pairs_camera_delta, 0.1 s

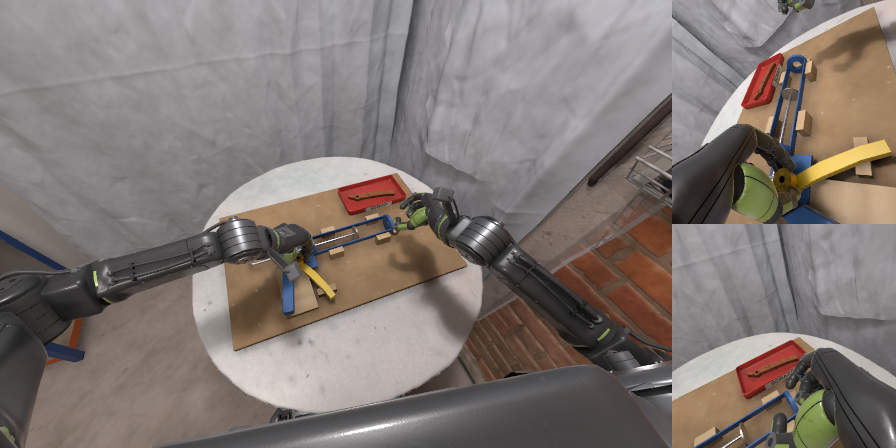R 148 -23 622, -68 16 72, 42 -71 56, 18, tips 17 24 106, 17 70 108, 6 44 74, -10 40 66, -22 39 59. L -91 89 639, 0 61 79, -59 64 -50, 19, tips 16 -30 124, 24 -62 125, 6 -65 125, -10 -43 56, -22 -42 51. Base. Head -9 52. Camera 625, 0 -61 -79

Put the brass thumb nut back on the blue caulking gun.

R: position x=+0 y=+0 z=+0 grip=+1 thumb thumb_x=+0 thumb_y=+0 thumb_z=+0 index index_x=-1 index_y=+0 index_z=+0 middle middle_x=+0 middle_y=+0 middle_z=-1 ring ring_x=+0 ring_y=+0 ring_z=+0 little little_x=+0 little_y=+0 little_z=-1 | L: position x=-2 y=+3 z=+0 rotation rx=-0.1 ry=+12.6 rz=+16.2 grip=-15 thumb thumb_x=+0 thumb_y=-15 thumb_z=-5 index index_x=-1 index_y=+4 index_z=-1 middle middle_x=+0 middle_y=+10 middle_z=-4 ring ring_x=+0 ring_y=+1 ring_z=+0 little little_x=+0 little_y=+0 little_z=+0 | base forward=+0 left=+0 turn_left=+0.0 | head pan=-0.1 tilt=-0.1
